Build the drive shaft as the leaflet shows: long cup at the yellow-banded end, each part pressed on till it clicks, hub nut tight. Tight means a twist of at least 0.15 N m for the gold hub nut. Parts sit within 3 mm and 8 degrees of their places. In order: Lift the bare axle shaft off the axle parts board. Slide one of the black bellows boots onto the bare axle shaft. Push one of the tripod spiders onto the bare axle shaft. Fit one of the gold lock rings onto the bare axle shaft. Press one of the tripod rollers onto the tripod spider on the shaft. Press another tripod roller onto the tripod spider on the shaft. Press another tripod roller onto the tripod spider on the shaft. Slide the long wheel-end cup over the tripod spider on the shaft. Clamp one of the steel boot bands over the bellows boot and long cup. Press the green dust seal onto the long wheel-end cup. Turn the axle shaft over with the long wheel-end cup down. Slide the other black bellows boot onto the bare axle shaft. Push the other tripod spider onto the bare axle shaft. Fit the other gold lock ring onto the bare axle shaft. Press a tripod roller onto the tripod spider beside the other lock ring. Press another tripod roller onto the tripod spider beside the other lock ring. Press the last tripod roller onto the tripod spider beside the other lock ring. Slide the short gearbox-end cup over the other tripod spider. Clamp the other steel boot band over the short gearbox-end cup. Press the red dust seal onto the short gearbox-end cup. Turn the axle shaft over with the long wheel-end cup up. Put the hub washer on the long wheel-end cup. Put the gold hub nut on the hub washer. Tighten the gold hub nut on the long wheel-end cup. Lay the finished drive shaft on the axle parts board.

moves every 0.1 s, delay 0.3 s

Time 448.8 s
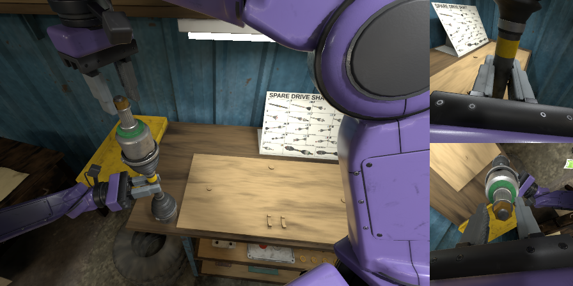C545 R458550325499600501445500417040e533514289 L461618328597499524524502403025e382570251 E477545

R500487495500499500500
R499480489499496500500
R495482474497491499512
R489493456495483497500
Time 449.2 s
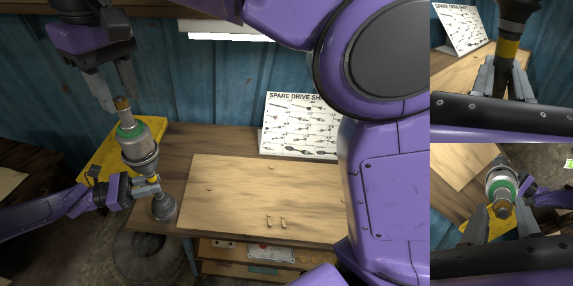C545 R458549325499600501444500417040e532514289 L461618328597500524524502403025e382570250 E477545

R485507440493476496500
R482517430492472495500
R484521425490471496500
R488522423488471495500e490503496
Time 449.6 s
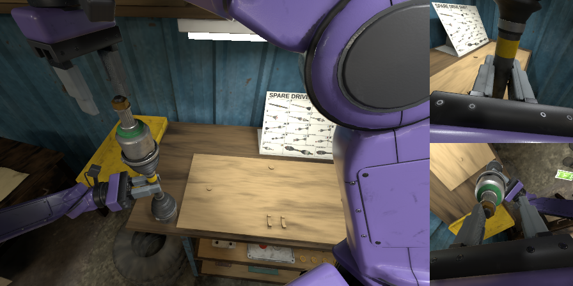C545 R455545316501600497456498410052e529514286 L461618328597500524524502403025e382570250 E477545

R495521422485472495500e492505502
R502520421481472495500e492506504
R510515420476473495500e495506507
R519507421471475495500e497507512
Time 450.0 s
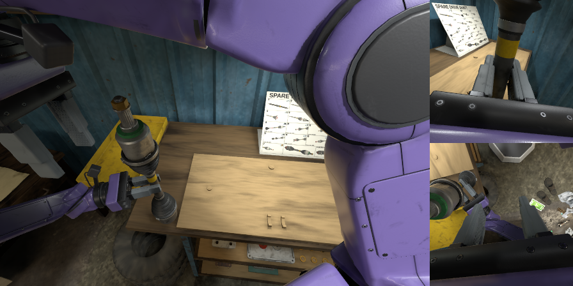C545 R450552291510599487489488401052e526514283 L461618328597499524524502403025e382570251 E477545

R528493430467477495500e503508520
R537479446464480495500
R544470473466483496500
R548470503471486497500 L501497499
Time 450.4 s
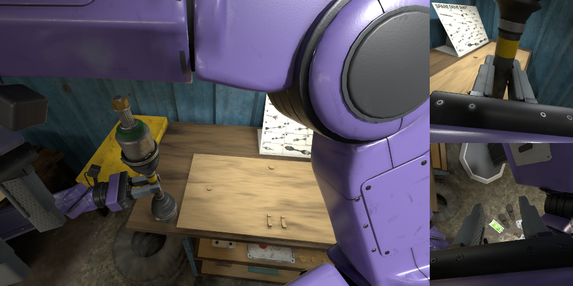C545 R453557263524590465519460410052e524516284 L461618328597499524524502403025e382570251 E477545

R548483531482487499500
R544502550495487502500
R537522560509485504500e527507522
R529536564520481506500e522500509
